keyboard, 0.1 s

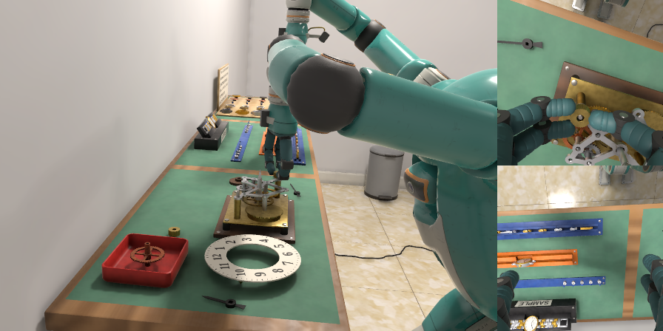R 124 143 1235, 0 100 0, -8 0 -100, 126, tips 0 -75 146, 12 74 147, -12 74 147. L 72 288 865, 0 100 1, 17 1 -98, 12, tips 0 17 130, 12 -12 130, -12 -12 130. Base. Camera 355, 1 30 96, 100 -5 0

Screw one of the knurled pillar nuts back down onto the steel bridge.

L> x12
